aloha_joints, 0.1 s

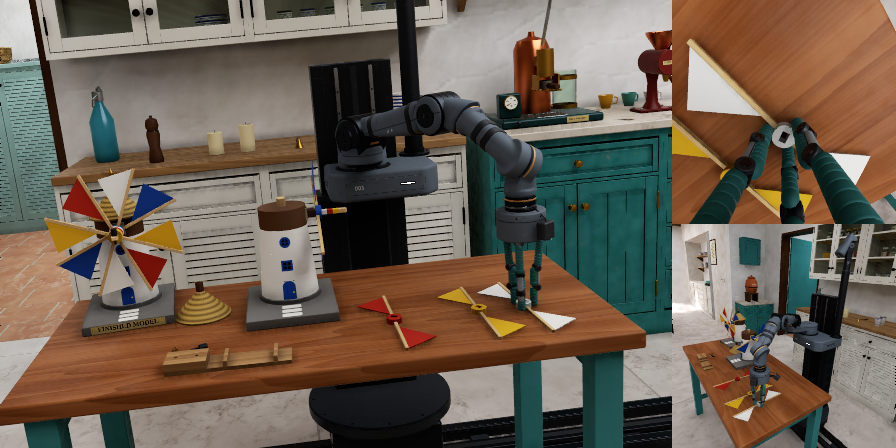R joints 6 -38 70 51 -19 69 10, 638 252 15, 0 0 -100, -5 100 0, 30. Torso joints 691. Base. Camera 2079 -227 583, -97 7 -24, 9 99 -9
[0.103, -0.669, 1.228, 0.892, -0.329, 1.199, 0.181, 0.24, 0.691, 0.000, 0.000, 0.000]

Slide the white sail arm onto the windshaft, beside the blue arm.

[0.116, -0.687, 1.175, 0.928, -0.345, 1.225, 0.173, 0.19, 0.691, 0.000, 0.000, 0.000]
